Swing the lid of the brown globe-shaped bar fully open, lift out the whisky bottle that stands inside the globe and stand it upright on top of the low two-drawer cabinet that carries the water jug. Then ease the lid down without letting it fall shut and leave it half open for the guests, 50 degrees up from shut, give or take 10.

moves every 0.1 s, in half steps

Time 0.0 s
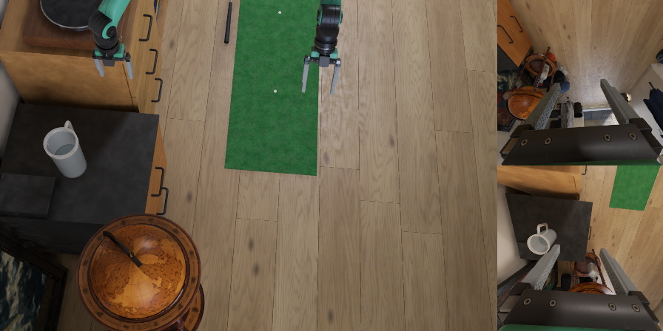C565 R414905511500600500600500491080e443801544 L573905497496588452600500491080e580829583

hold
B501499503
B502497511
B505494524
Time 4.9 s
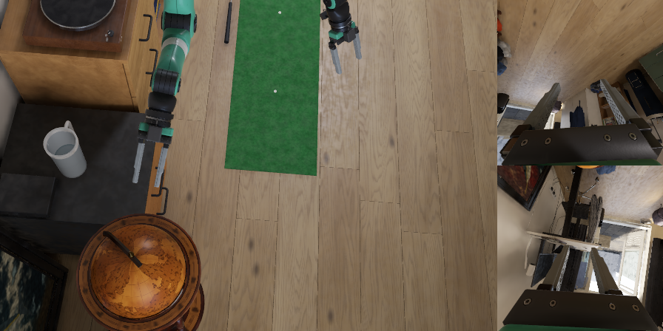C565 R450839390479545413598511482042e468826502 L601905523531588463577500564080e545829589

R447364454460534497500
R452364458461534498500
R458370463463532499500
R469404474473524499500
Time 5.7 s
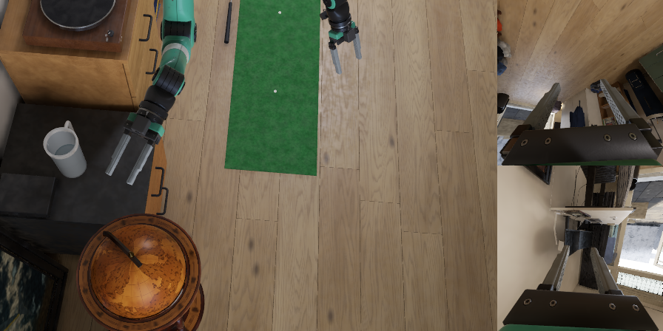C565 R439811381458521412590500457042e469822492 L601905523531588463577500564080e545829589

hold
R500504500 L500502500
R500510500e500510500 L500510500e500508500
R500522500e500522500 L500522500e500520500
R500534500e500536500 L500536500e500536500
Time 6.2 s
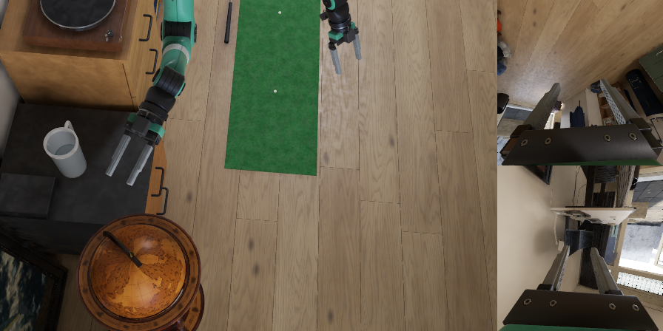C565 R439812381458521412590500457042e469823492 L601906523531588463577500564080e546830589

R500548500e500548500 L500548500e500548500
R500560500e500556503 L500560500e501554498
R500568500e501560506 L500568500e502558497
R500566500e500560503 L500566500e501558498
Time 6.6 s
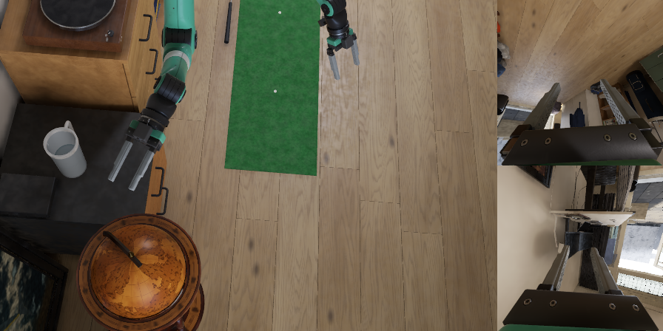C565 R439821381458521412590500457042e469831492 L601915523531588463577500564080e546838589

R500566500e500560503 L500564500e501558498
R500562500e500558503 L500560500e500558500
R500558500e500558500 L500558500e500558500
R500556500e500558500 L500558500e500558500
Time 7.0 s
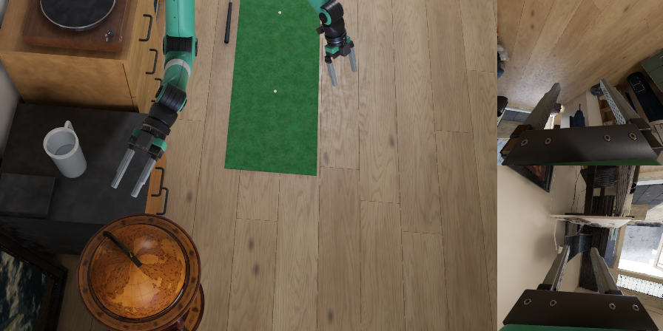C565 R439831381458521412590500457042e469840492 L601924523531588463577500564080e546847589

R500558500e500558500 L500558500e500558500
R500556500e500558500 L500556500e500558500
R500558500e500558500 L500556500e500558500
R500558500e500558500 L500558500e500558500
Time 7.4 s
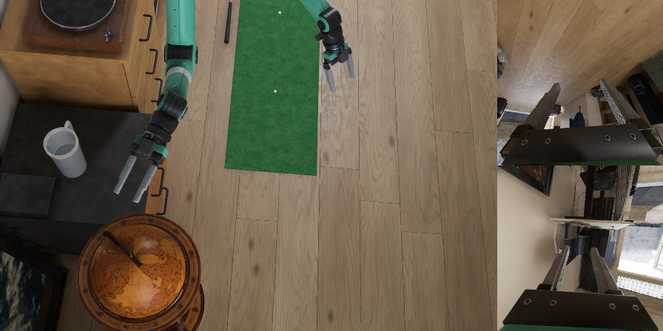C565 R439839381458521412590500457042e469849492 L601932523531588463577500564080e546856589

R500556500e500558500 L500556500e500558500
R500556500e500558500 L500556500e500558500
R500558500e500558500 L500558500e500558500
R500556500e500558500 L500556500e500558500
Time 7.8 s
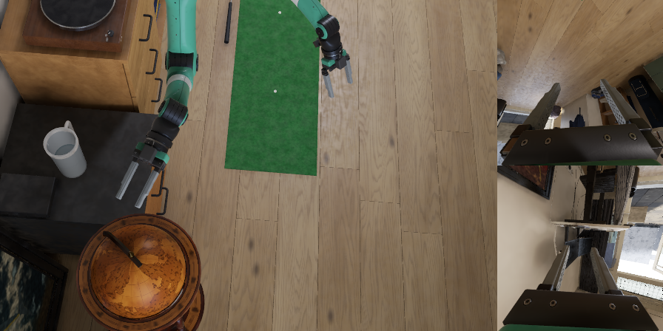C565 R439847381458521412590500457042e469858492 L601941523531588463577500564080e546865589

R500556500e500558500 L500556500e500558500
R500556500e500558500 L500556500e500558500
R500558500e500558500 L500558500e500558500
R500556500e500558500 L500556500e499558502
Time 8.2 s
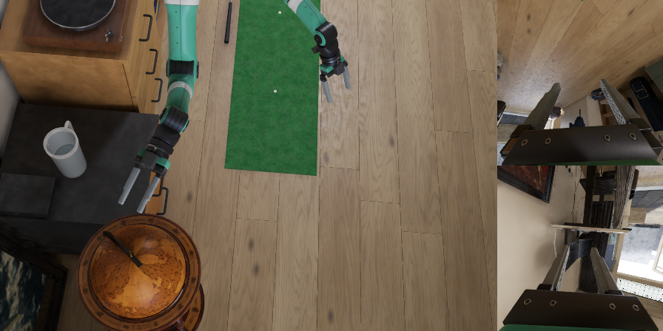C565 R439858381458521412590500457042e469867492 L601951523531588463577500564080e546874589

R500550500e500556497 L500548500e498558503
R500538500e501548496 L500538500e498550503
R500524500e500534497 L500524500e498534503
hold
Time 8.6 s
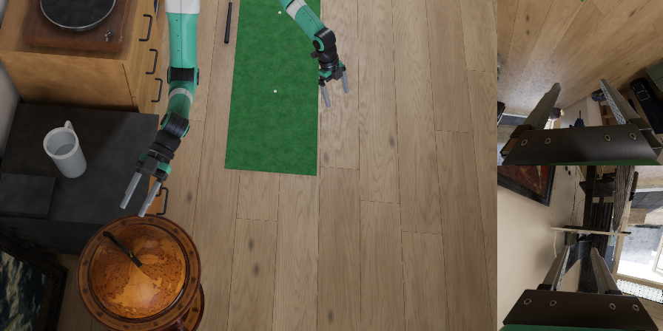C565 R439864381458521412590500457042e469875492 L601958523531588463577500564080e546882589

hold
hold
hold
R500504500 L500504500
R500510500e500510500 L500510500e500510500
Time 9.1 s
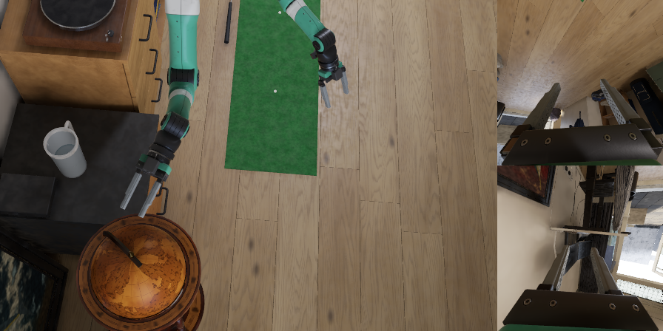C565 R439865381458521412590500457042e469876492 L601959523531588463577500564080e545883589

R500522500e500522500 L500522500e500522500
R500536500e500536500 L500536500e500536500
R500548500e500548500 L500548500e500546500
R500560500e500554503 L500560500e501554498
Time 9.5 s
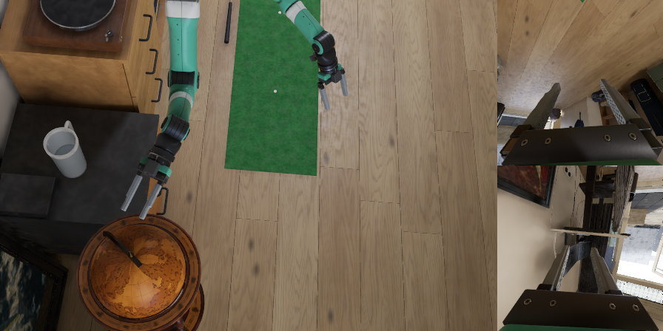C565 R439869381458521412590500457042e469880492 L601963523531588463577500564080e546887589

R500568500e501560506 L500568500e502558497
R500570500e501560506 L500570500e502558497
R500566500e500560503 L500566500e501558498
R500562500e500558503 L500560500e501558498
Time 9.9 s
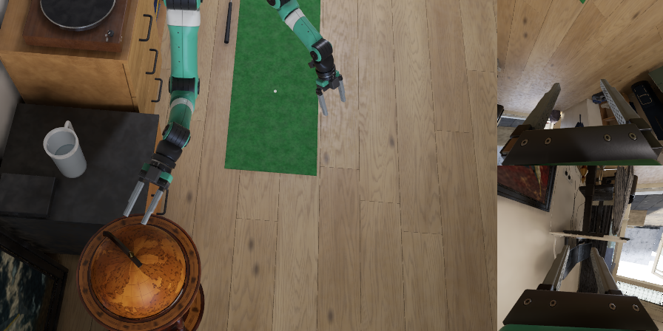C565 R439880381458521412590500457042e469890492 L601974523531588463577500564080e546896589

R500556500e500558500 L500556500e500558500
R500556500e500558500 L500556500e500558500
R500556500e500558500 L500558500e500558500
R500556500e500558500 L500556500e500558500
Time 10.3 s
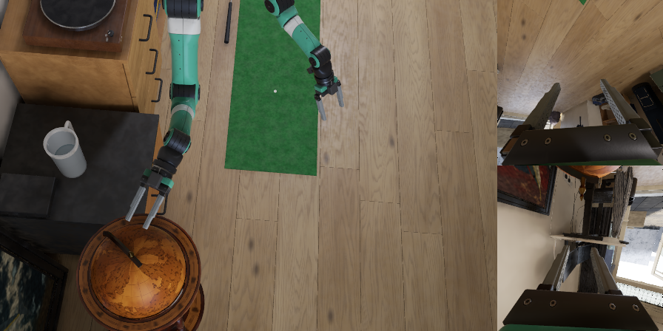C565 R439888381458521412590500457042e469899492 L601982523531588463577500564080e546905589

R500558500e500558500 L500558500e500558500
R500558500e500558500 L500558500e500558500
R500560500e500558500 L500560500e500558500
R500558500e500558500 L500558500e500558500
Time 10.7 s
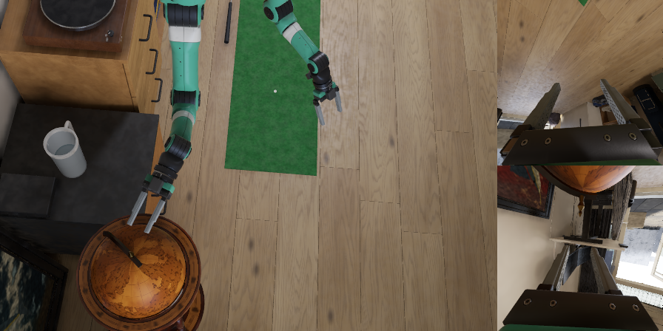C565 R439898381458521412590500457042e469908492 L601992523531588463577500564080e546915589

R500558500e500558500 L500556500e500558500
R500558500e500558500 L500558500e500558500
R500558500e500558500 L500558500e500558500
R500558500e500558500 L500558500e500558500
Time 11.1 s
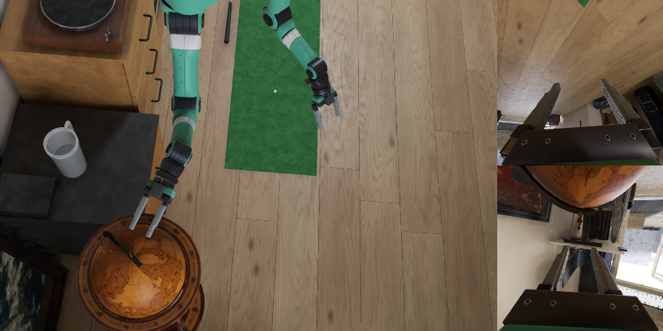C565 R439907381458521412590500457042e469917492 L601999523531588463577500564080e546924589

R500558500e500558500 L500556500e500558500
R500554500e500558500 L500554500e499558502
R500548500e500556497 L500548500e498558503
R500538500e501550496 L500538500e496552505
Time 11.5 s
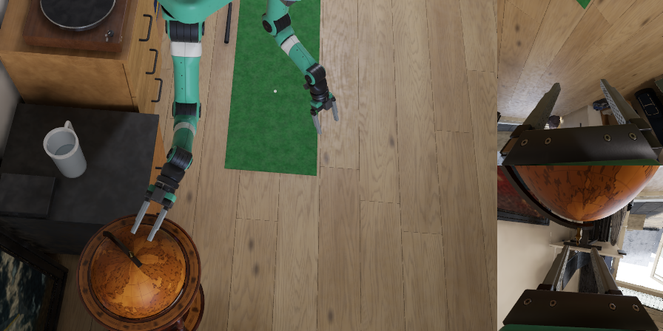C565 R439916381458521412590500457042e469926492 L601999523531588463577500564080e546933589

R500524500e501534496 L500526500e498536503
L500514500
hold
hold
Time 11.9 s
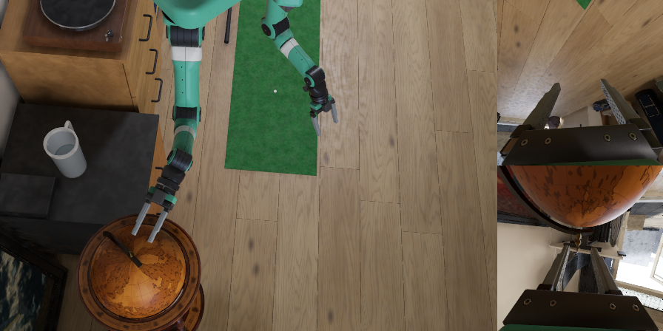C565 R439919381458521412590500457042e469930491 L601999523531588463577500564080e545937589

hold
R485508473
R470514447
R459516428
R459514428
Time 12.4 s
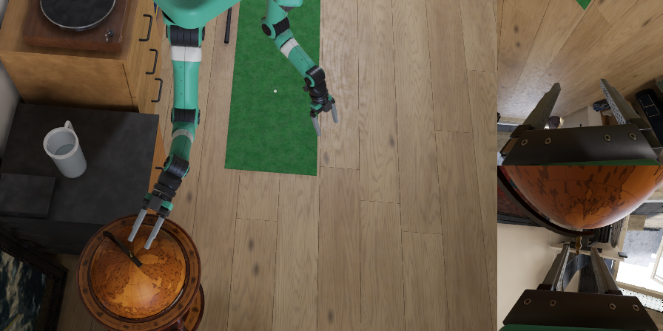C565 R436920375458521412590500457042e468928487 L601999523531588463577500564080e546937589

R467512442
R474510455
R484508472
R491504485
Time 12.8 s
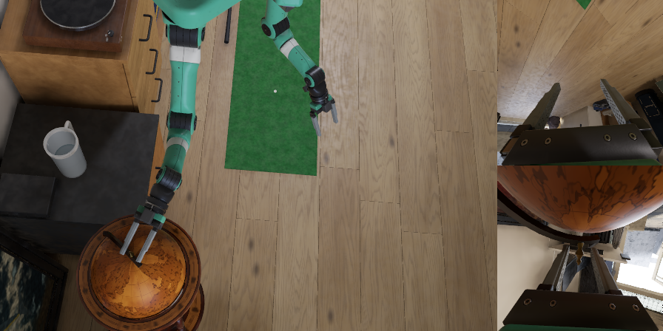C565 R431922367458521412590500457042e465924480 L601999523531588463577500564080e546937589

hold
hold
hold
hold
R500500500502500501460
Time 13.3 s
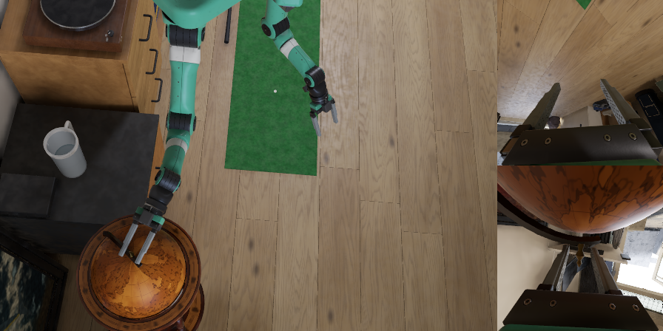C565 R431922366458521412590500457042e465923480 L601999523531588463577500564080e546937589

R500500500502500501460
R500500500500500500460
hold
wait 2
R495496504497500498500
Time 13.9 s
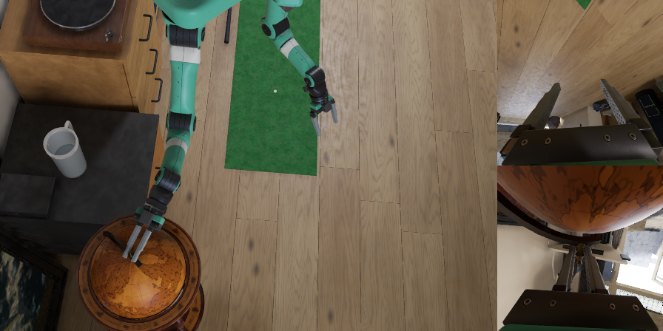C565 R431922366458521412590500457017e465923480 L601999523531588463577500564080e546937589

R487486513490500493500
R472472526482500484500
R456456544474502475500
R443448557469502468500
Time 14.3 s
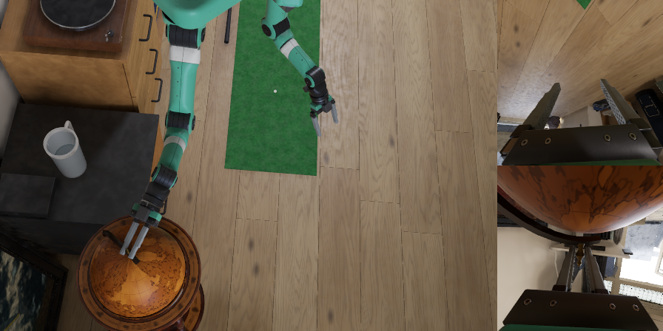C565 R428919369460518410590491458017e464925483 L601999523531588463577500564080e546937589

R434448566466502466500
R429454569466502466500
R427460572464502465500
R426468574466502466500
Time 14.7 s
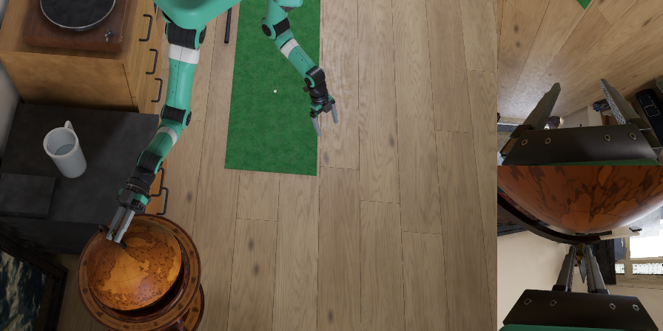C565 R419911379463508408586467462017e460929490 L601999522531588463577500564080e546937589

R423474577466502466500
R423482577466502466500
R422490579465502463500
R423498577467502464500
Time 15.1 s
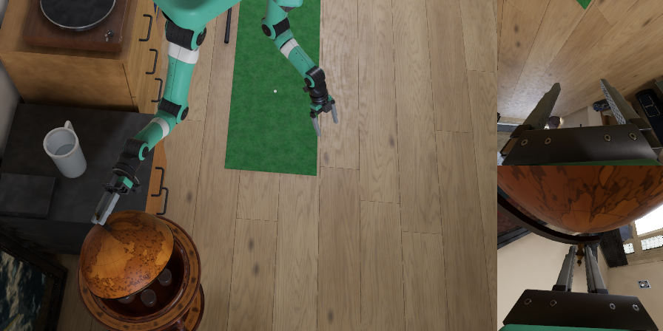C565 R408907390463496407578444472017e457932498 L601999522531588463577500564080e546937589

R426504574468502466500
R430510568472502468500
R437516563474502472500
R442518556477502475500
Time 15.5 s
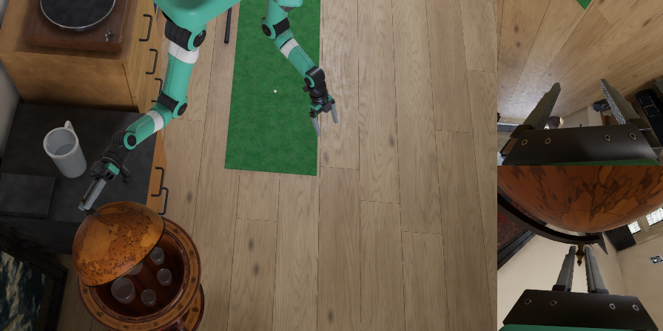C565 R397907401462486408567428483017e456933505 L601999523531588463577500564080e546937589

R447522553478502476500
R451524548480502477500
R453526545481502478500
R457528543481502478500
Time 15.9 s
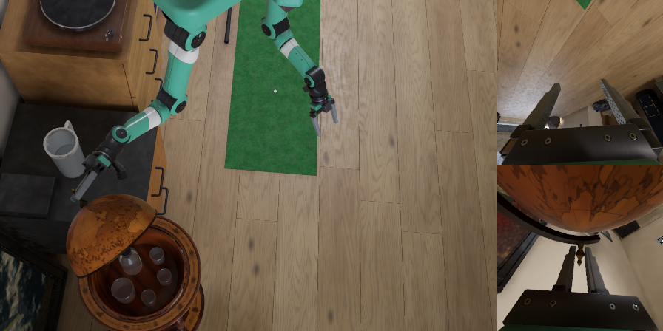C565 R390910409460480410557418493017e456934508 L601999523531588463577500564080e546937589

R458530541481502478500
R458532541481502478500
R458536541481500478500
R458540541480500477500
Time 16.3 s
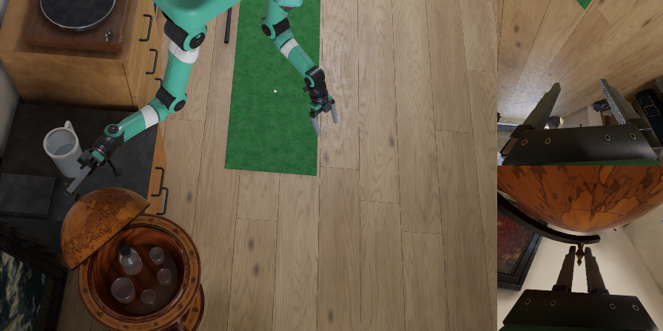C565 R384914415458474413548412503017e455934510 L601999523531588463577500564080e546937589

R456546544477500475500
R453554545474502472500
R451564548472502468500
R449572549470500467500
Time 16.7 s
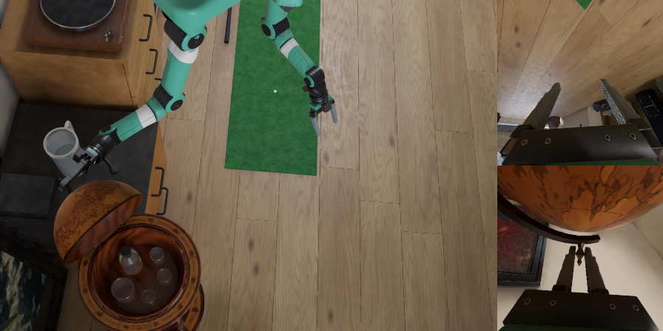C565 R377920422454467418536408517017e453934510 L601999523531588463577500564080e546937589

R451580548470500464500
R457580543471500465500
R464572533475500471500
R476556522481500478500
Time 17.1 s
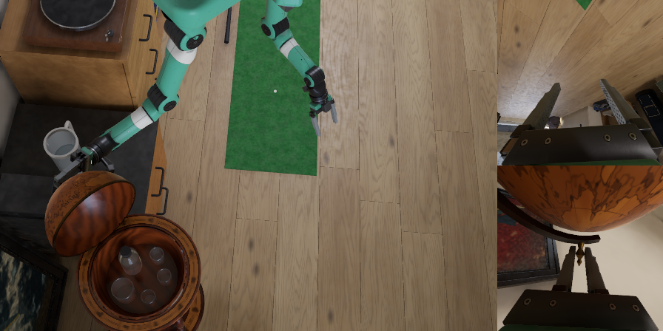C565 R369932430448462424519408533017e448932509 L600999523530588463577500564080e546937589

R487536510
R496518502496500492500
hold
hold
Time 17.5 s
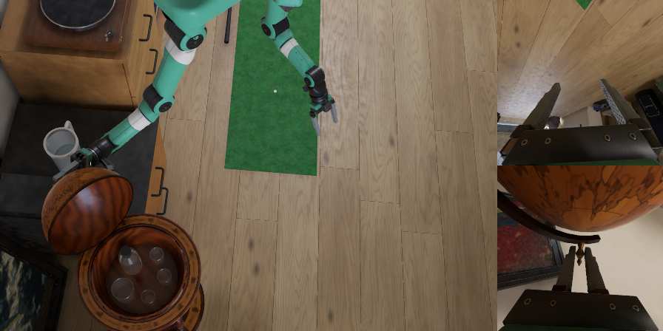C565 R367935432446460426515409538017e445931507 L601999523531588463577500564080e546937589

hold
R501500498500500500500
hold
hold
hold
R500500500
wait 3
R500500500500500500540
R500500500500500500540
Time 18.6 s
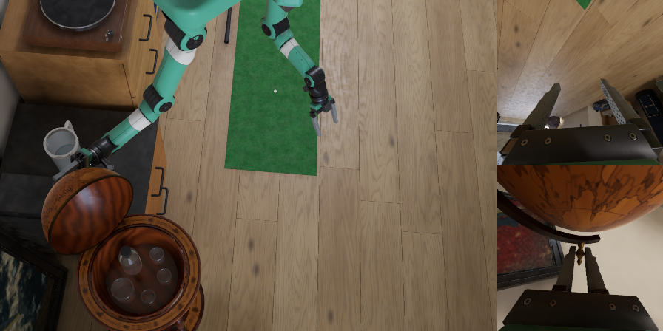C565 R367935432446460426515409538018e445931507 L601999523531588463577500564080e546937589

R500500500500500500540
R500500500500500500536
hold
hold
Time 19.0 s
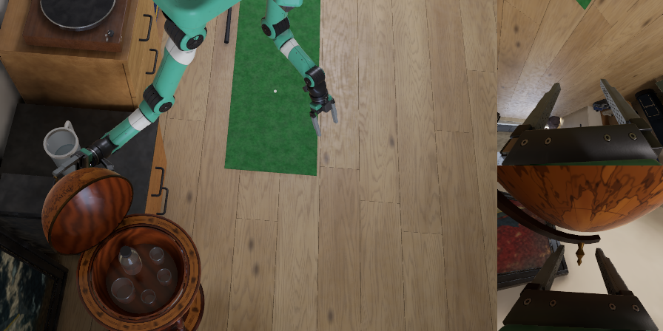C565 R367935432446460426515409538062e445931507 L601999523531588463577500564080e546937589

hold
R511508511501500498500
R528522529503498500500
R557538547510498503500
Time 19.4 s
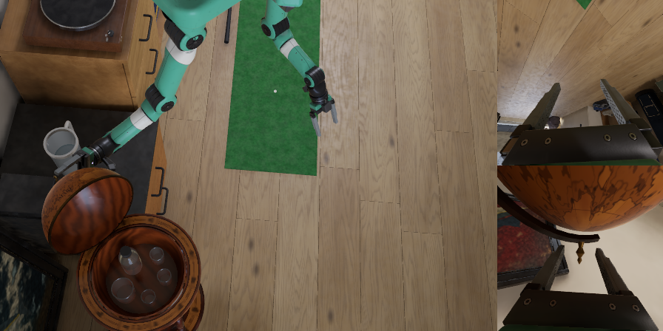C565 R369937434446461425514408537062e447932508 L601999523531588463577500564080e546937589

R586548556520496510500
R607548552531496516500
R616542543539496522500
R619534529542498524500
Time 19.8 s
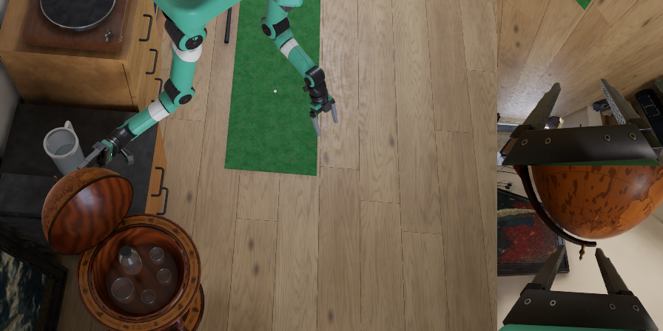C565 R385944442450470419521405522062e461937518 L601999523531588463577500564080e546937589

R622530515543498526500
R627528499543496526500
R634528487543494526500
R628526477543492526500
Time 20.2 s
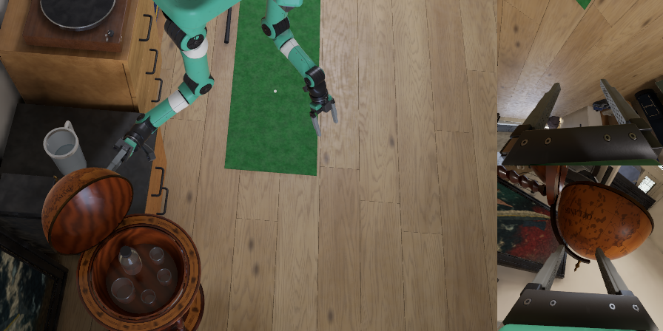C565 R403948442454482413532405502062e478937528 L601999523531588463577500564080e546937589

R616526470545494527500
R594528463544494528500
R573528458544496528500
R557528453542498527500
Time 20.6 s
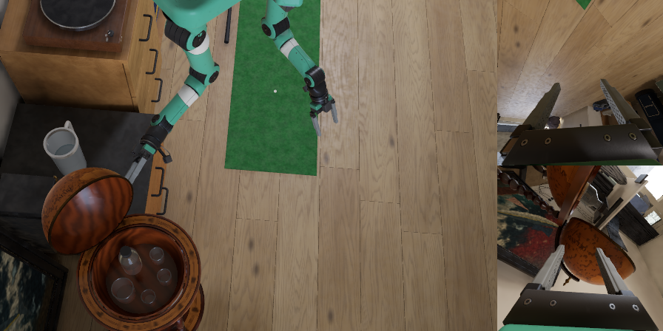C565 R420953436458500409547415478062e482935537 L601999523531588463577500564080e546937589

R546524450542500527500
R542520449541502529500
R539516449541504532500
R538510451540506533500
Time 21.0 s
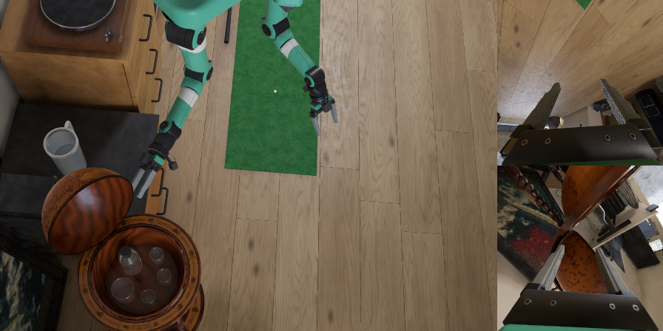C565 R426956428455513412559430460062e477935538 L601999523531588463577500564080e546937589

R538504454539506535500
R537496452537508534500
R532490449537510534500
R525486438538512532500
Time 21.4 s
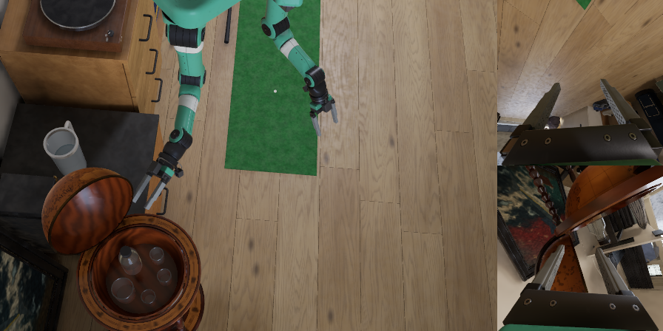C565 R432956420448521417568452445062e472937533 L601999523531588463577500564080e546937589

R516482424541514529500
R507474409543512526500
R499466396544512521500
R495456388548508517500
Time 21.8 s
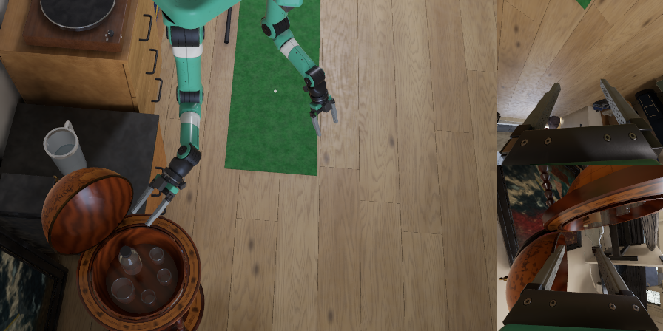C565 R433952408440530426569473433062e471937514 L601999523531588463577500564080e546937589

R496446386547504514500
R501442400545500510500
R504446420538496506500
R506460446528496504500
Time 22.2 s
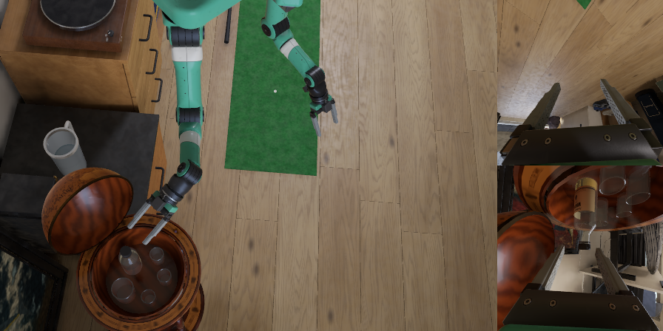C565 R432944391436542436569495428062e471930491 L601999523531588463577500564080e546937589

hold
hold
hold
hold
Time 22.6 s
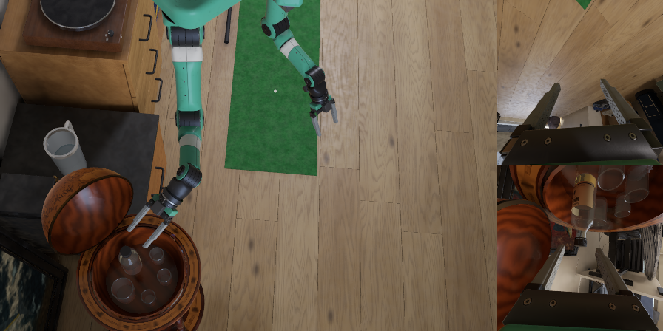C565 R433941388437546438570500429062e472927485 L601999523531588463577500564080e546937589

hold
R479514479
R457528457
R443538443
R443538443498498499500
